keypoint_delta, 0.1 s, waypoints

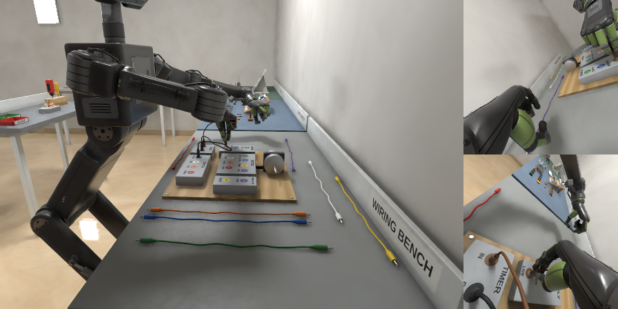R -27 333 1162, 14 99 -4, 32 -1 95, 1, tips 15 37 124, 24 53 126, 6 53 125, -10 43 56, -22 41 51. L 150 318 1378, 24 87 -42, -42 49 76, 14, tips 17 -27 106, 18 -68 107, 7 -44 74, -10 -41 66, -21 -39 60. Base. Camera 407, 0 33 94, 100 0 0

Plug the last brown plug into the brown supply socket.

R500512498502500502499501494t503520493i497490496m499491496r500500500l500500500 L500500500502498497499502504t500501500i500500500m500500500r500500500l500500499 B500500500
